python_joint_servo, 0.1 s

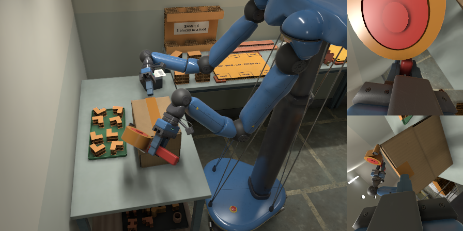R joints 8 28 74 70 -106 25, 579 -84 193, -7 92 -38, -29 -38 -88, 0. L joints 2 14 119 -31 -98 -66, 563 348 241, 45 53 -71, -58 -43 -69, 26. Torso joints 714. Base. Camera 567 1056 1048, -7 -75 -66, -100 7 3
right.servo_j([0.143, 0.482, 1.285, 1.217, -1.847, 0.428])
right.gripper.move(0.000)
left.servo_j([0.034, 0.239, 2.072, -0.550, -1.704, -1.153])
left.gripper.move(0.026)
torso.move(0.714)
base.move(0.000, 0.000, 0.000)

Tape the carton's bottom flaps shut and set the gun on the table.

right.servo_j([0.143, 0.459, 1.316, 1.189, -1.820, 0.283])
left.servo_j([0.050, 0.261, 2.000, -0.501, -1.761, -1.021])
left.gripper.move(0.000)
